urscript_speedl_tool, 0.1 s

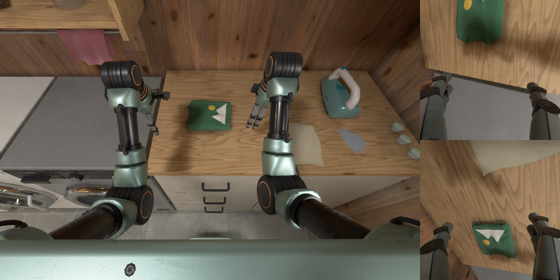R 170 504 469, -5 95 31, -26 29 -92, 126, tips 0 -75 145, 12 74 146, -12 74 146. L -194 503 445, 7 94 34, 2 34 -94, 126, tips 0 75 146, 12 -74 146, -12 -74 146. Base. Head 0 57. Camera 1530, 0 84 54, 100 0 0

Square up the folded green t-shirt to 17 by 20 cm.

speedl(in_tool([-0.001, -0.004, 0.004, 0.00, 0.00, 0.00]), a=5) # right
rq_move(0) # right
set_thumb([0.000, 0.000, 0.000]) # right
set_index([0.000, 0.000, 0.000]) # right
set_middle([0.000, 0.000, 0.000]) # right
speedl(in_tool([0.000, -0.004, 0.004, 0.00, 0.00, 0.00]), a=5) # left
rq_move(0) # left
set_thumb([0.000, 0.000, 0.000]) # left
set_index([0.000, 0.000, 0.000]) # left
set_middle([0.000, 0.000, 0.000]) # left
set_base([-0.116, 0.000, 0.00])
set_head([0.00, 0.00])
